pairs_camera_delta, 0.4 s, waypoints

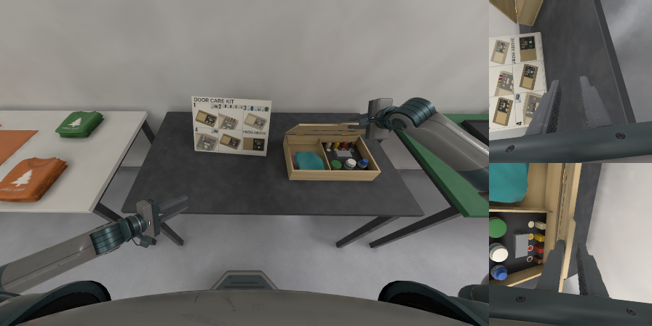R 449 -165 720, 1 -15 99, 1 -99 -15, 20. L -246 162 705, 57 -20 80, -7 95 29, 31. Base. Head 0 52. Camera 770, 0 -62 -79

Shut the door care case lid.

R: position x=-1 y=+56 z=+4 rotation rx=+3.4 ry=-0.3 rz=-0.4 grip=-1 | L: position x=-1 y=+0 z=+1 rotation rx=+0.2 ry=+0.0 rz=+0.0 | base forward=+0 left=+0 turn_left=+0.0 | head pan=+0.2 tilt=+0.0
